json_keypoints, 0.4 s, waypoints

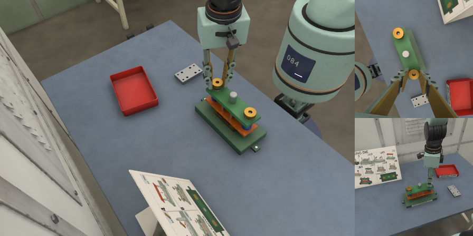R 500 -55 160, -1 0 -100, 87 -49 -1, 37. Base. Camera 929 376 790, -31 -50 -81, -81 59 -6
{"arm": {"points": [500.3, -54.9, 280.5, 474.8, -41.1, 160.6, 524.4, -68.6, 160.3]}, "base": [0.0, 0.0, 0.000]}

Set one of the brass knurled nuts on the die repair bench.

{"arm": {"points": [500.1, -54.8, 279.6, 478.1, -58.8, 159.7, 521.5, -50.8, 159.5]}, "base": [-0.2, 0.4, 0.000]}
